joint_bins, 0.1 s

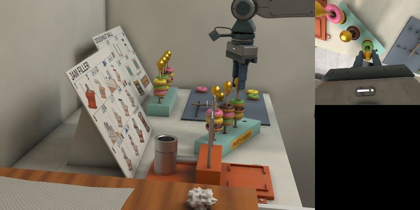R joints -69 60 -87 95 60 85 144, 550 180 173, 1 -1 -100, 20 -98 1, 25. Torso joints 519. Base. Camera 923 1522 485, -9 -96 -27, -100 9 2

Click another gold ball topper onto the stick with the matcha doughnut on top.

129 128 128 126 127 129 129 0 128 128 128 128
